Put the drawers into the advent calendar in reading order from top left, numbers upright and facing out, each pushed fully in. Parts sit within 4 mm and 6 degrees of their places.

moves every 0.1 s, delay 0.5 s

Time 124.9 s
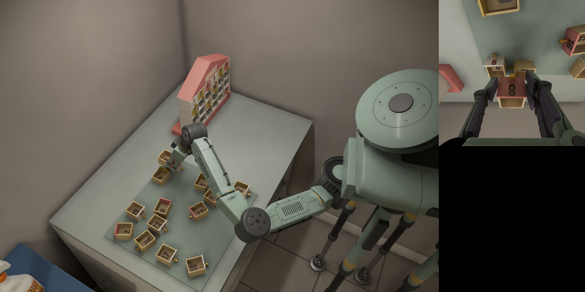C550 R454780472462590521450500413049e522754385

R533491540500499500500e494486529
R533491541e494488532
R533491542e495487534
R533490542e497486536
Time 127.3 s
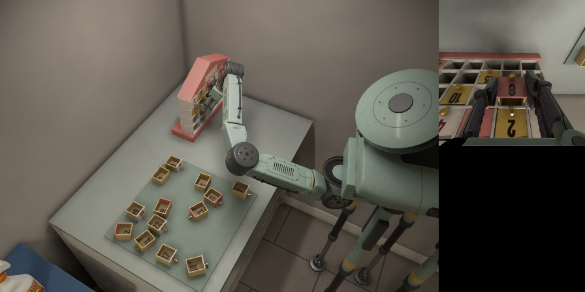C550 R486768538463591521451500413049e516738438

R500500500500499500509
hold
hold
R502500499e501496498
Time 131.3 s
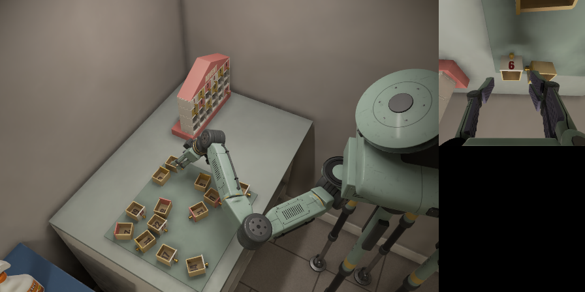C550 R457789480445579527456500410064e523757381

R500507500
hold
hold
R500500500500500500476
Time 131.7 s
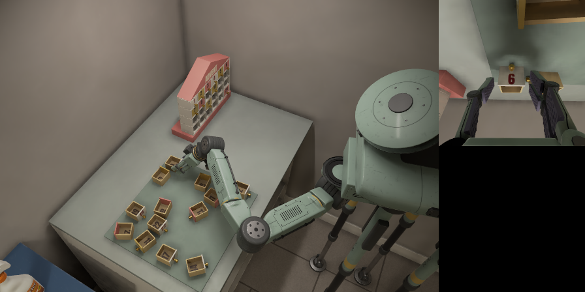C550 R456800481445579527456500410064e523762381

hold
hold
hold
hold
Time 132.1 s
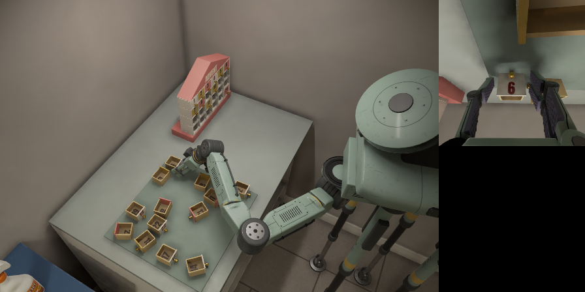C550 R456803481445579528455500411064e523765381

hold
hold
hold
R500498500
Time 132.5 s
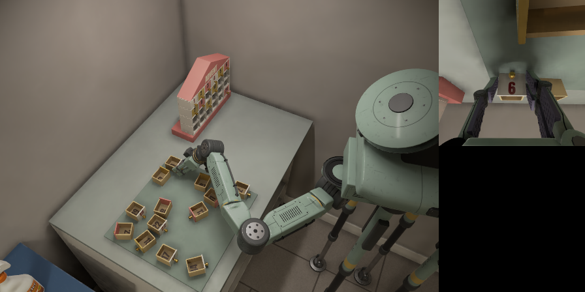C550 R456803481445579528455500411049e523765381

R500485500
R501471501
R508459506e499477506
R517456512e499471509
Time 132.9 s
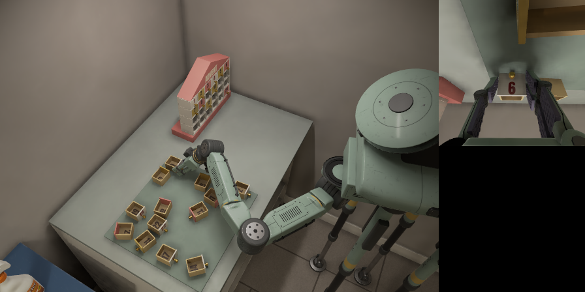C550 R456803481445579528455500411049e523765381

R529465522e497474513
R538479531500501500500e494481518
R541486538e491483525
R538487539500501500500e490483529
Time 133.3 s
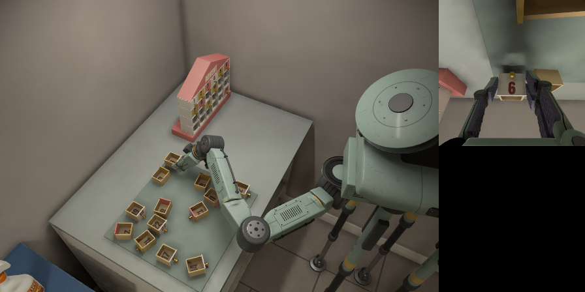C550 R456795481445579528455500411049e523762381

R536487541e489484535
R534487542500502499500e490484539
R533487544e492483542
R532486545e494482544
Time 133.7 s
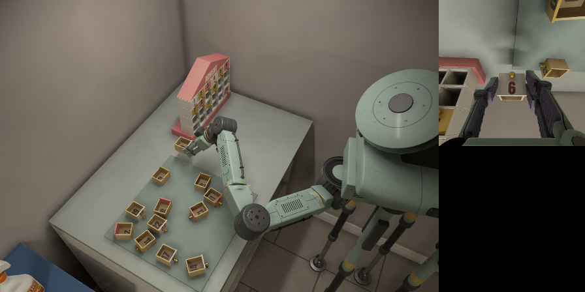C550 R470782492445579528455500411049e521752386

R532487547500501500500e496483547
R531487547500502501500e495493550
R528487547e494504552
R523488547501501500500e499500553
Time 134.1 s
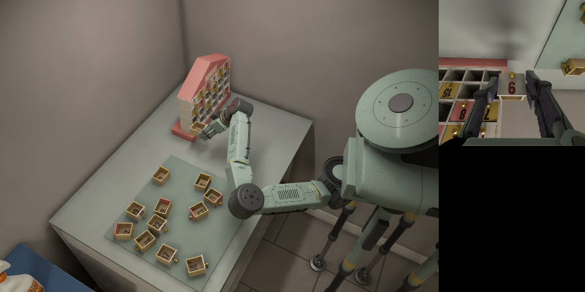C550 R485776509446579528453500412049e517744401

R511492542
R499495532
R495498518
R497500507
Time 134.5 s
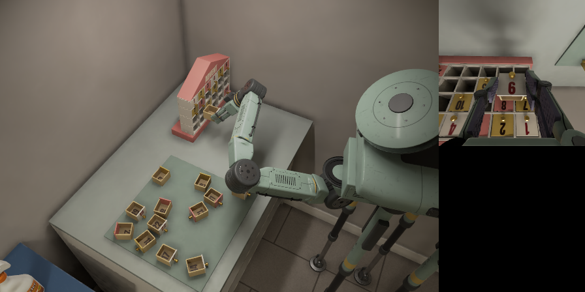C550 R500770531446579529452500412049e515739427

hold
R500500499
hold
hold
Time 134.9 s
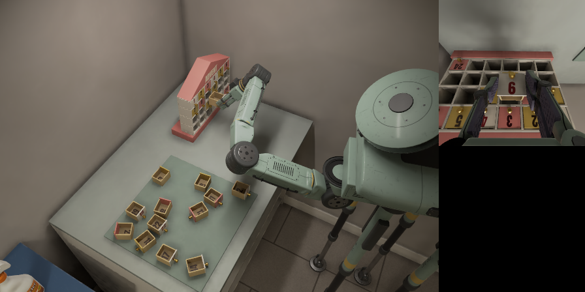C550 R502768545447579530452500412049e516738441

R494500503
R488500507
R483501509
R481501510
R481501510e501501509
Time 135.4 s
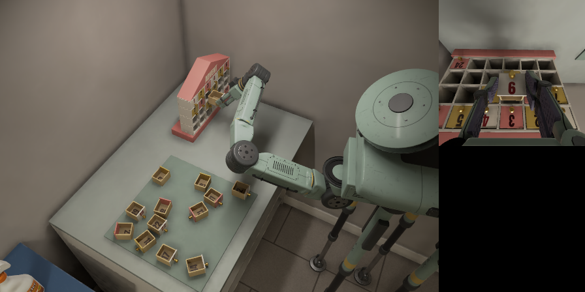C550 R502768546446579530451500413049e516738441

R483501509e501501508
R490500506e501500505
hold
R500500500
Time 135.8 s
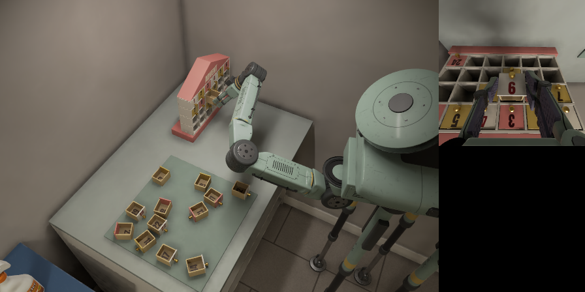C550 R498768548447579530452500412049e516739443

hold
R500501500500499500510
R500500500499499500509
hold
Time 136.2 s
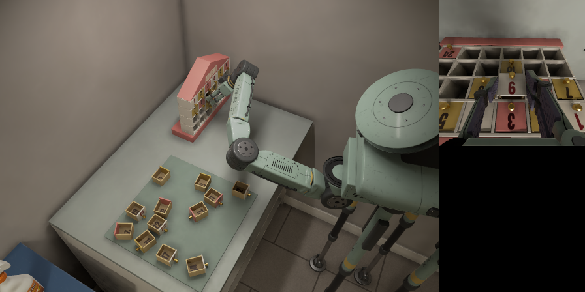C550 R491768552446579530452500413049e516740446

hold
R502500499
R512500493
R523500488500501500500
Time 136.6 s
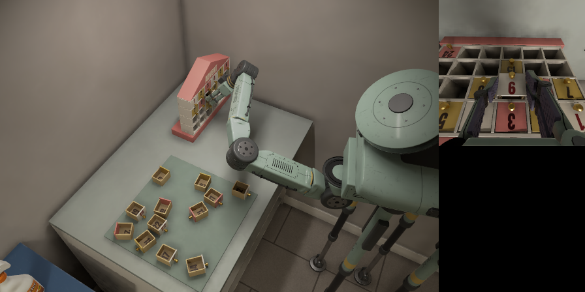C550 R491768552446579530452500412050e516740446

R522499497
R512499510
R497500516e504497515
R485500514
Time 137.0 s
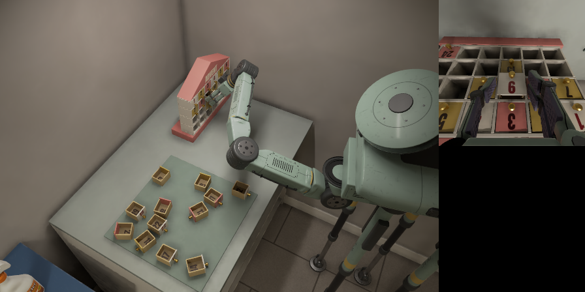C550 R491768552446579529452500412058e516740446

R481499511
R485501509
R491500505
R497500502
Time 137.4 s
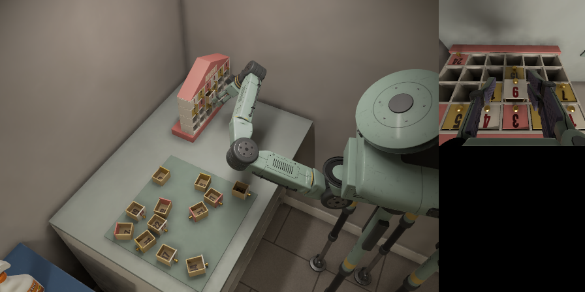C550 R499768551446579530451500413058e516739446

hold
hold
R509500493501500500506
R519501483e497496483
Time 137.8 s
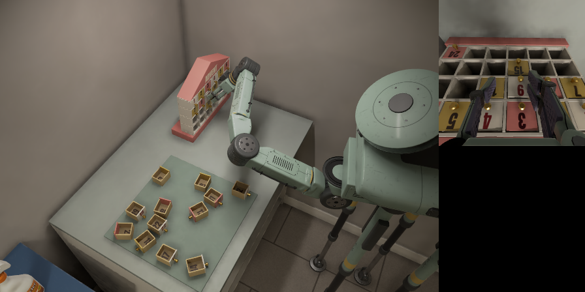C550 R492768556446579529452499413058e517740451

R523503469500501500500e495496470
R520506458e494499460
R511508451499502499500e494504453
R504510447e495508448
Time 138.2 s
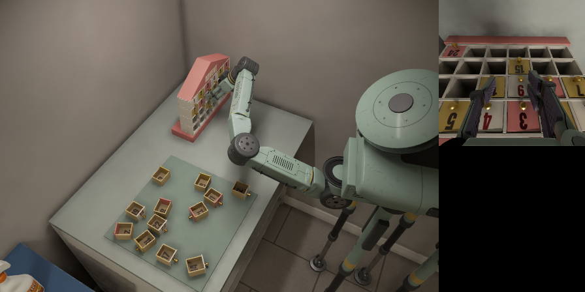C550 R492768556446579529452500412058e517740450

R500510447499502498500e497511447
R499510448e500512447
R499510447499501499500e504512447
R499510447498501499500e507514447
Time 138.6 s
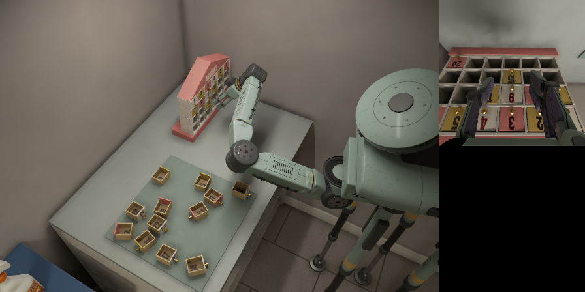C550 R500769545446579530451500413064e515739439

R499510447498502498500e511516447
R499510447e515516447
R499510447499501498500e518520447
R499510447499502499500e522523448
